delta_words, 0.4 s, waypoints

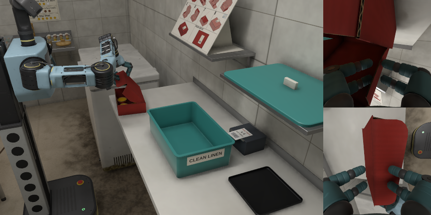R -218 577 1389, 30 95 7, -92 31 -22, 41, tips 19 -29 113, 19 28 113, -19 29 113, -19 -28 113. L -209 644 1490, 95 24 -20, 17 17 97, 15, tips 18 16 109, 19 -16 109, -19 -16 109, -19 14 109. Base. Camera 1602, -1 48 87, 100 1 0

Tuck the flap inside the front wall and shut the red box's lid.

R right 0 open 1i500501500m500501500r500499499 L right 0 open 14t500506499i500493499m500495499r500507500 B500500500
